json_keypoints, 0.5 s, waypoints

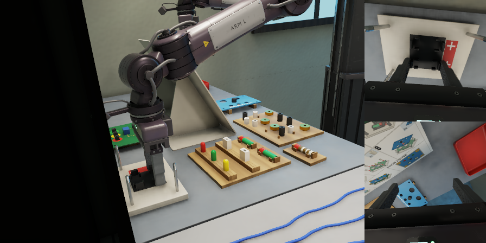R 429 -111 212, 0 0 -100, 0 -100 0, 110. L 469 458 29, 0 0 -100, 45 -89 0, 59. Base. Camera 334 938 322, 13 -93 -36, -99 -10 -9
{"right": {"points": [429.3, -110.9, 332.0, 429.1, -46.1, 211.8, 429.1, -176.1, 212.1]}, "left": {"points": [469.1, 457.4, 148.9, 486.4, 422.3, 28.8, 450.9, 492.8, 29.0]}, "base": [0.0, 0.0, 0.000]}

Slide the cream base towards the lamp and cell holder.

{"right": {"points": [429.5, -111.0, 331.9, 429.4, -46.2, 211.8, 429.4, -176.2, 211.9]}, "left": {"points": [438.9, 447.6, 148.8, 453.8, 417.2, 28.6, 422.9, 478.7, 28.9]}, "base": [0.5, 0.1, -0.001]}
